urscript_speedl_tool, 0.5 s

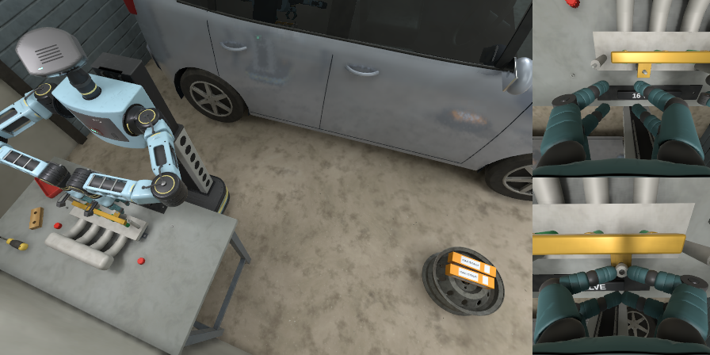R -844 1021 466, 0 100 0, -94 0 35, 10, tips 19 -12 108, 19 14 109, -19 7 108, -19 -6 108. L -658 949 398, 0 100 0, -93 0 36, 32, tips 19 24 131, 19 -24 131, -19 -24 131, -19 24 131. Base. Camera 1950, -6 88 47, 100 6 0

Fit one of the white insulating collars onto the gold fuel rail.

speedl(in_tool([0.001, 0.001, 0.014, 0.00, 0.00, 0.00]), a=5) # right
rq_move(255) # right
set_thumb([0.000, 0.000, 0.000]) # right
set_index([0.000, -0.004, -0.001]) # right
set_middle([0.000, 0.000, 0.000]) # right
set_ring([0.000, 0.000, 0.000]) # right
speedl(in_tool([0.000, 0.000, 0.000, 0.00, 0.00, 0.00]), a=5) # left
rq_move(182) # left
set_thumb([0.000, 0.000, 0.000]) # left
set_index([0.000, 0.000, 0.000]) # left
set_middle([0.000, 0.000, 0.000]) # left
set_ring([0.000, 0.000, 0.000]) # left
set_base([0.000, 0.000, 0.000])
